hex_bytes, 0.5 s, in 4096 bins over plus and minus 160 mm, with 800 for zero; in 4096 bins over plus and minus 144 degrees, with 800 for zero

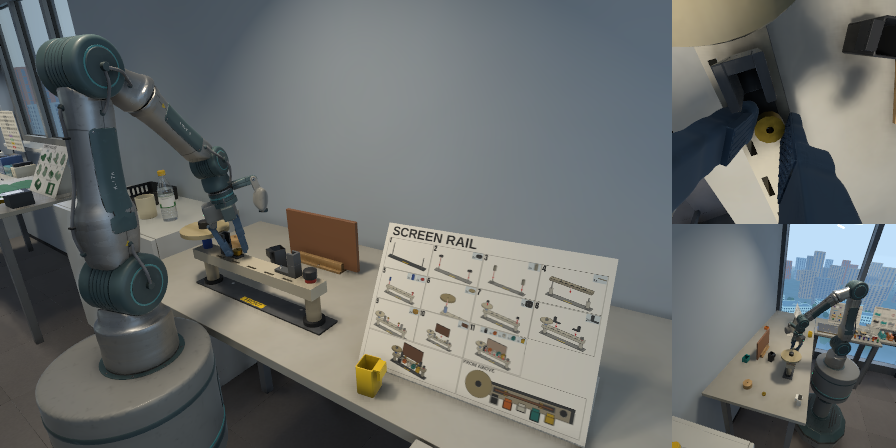R -290 448 1105, 18 98 6, 93 -19 32, 24. Base. Camera 588, -2 34 94, 100 7 0

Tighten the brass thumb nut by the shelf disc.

7FC80E7F17FC8007FF9D8800800800
